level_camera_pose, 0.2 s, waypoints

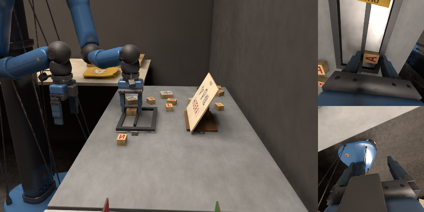R -327 376 893, 0 100 0, -22 0 -98, 94. L -110 406 1037, 0 100 0, -100 0 3, 58. Base. Camera 439, 0 35 94, 100 -1 0
R418594473500600500478500402094 L472601509500600500400500503058 B500500500

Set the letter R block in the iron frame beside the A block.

L474597510500600500400500504058
